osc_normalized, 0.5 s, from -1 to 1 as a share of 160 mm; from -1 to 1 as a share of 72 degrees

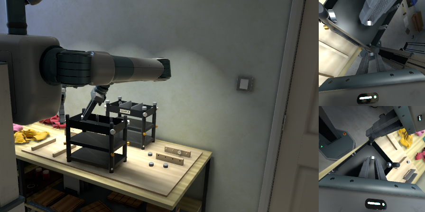R 503 95 1044, -19 45 -87, 72 67 19, 19. L 414 171 1027, -33 -38 -87, -57 -65 50, 22. Base. Camera -626 -879 1511, 87 41 -26, 44 -90 5

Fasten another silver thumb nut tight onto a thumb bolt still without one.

[-0.127, 0.094, -0.058, 0.033, -0.003, 0.057, 1.00, 0.000, 0.000, 0.000, 0.000, 0.000, 0.000, 1.00, 0.000, 0.000, 0.000]
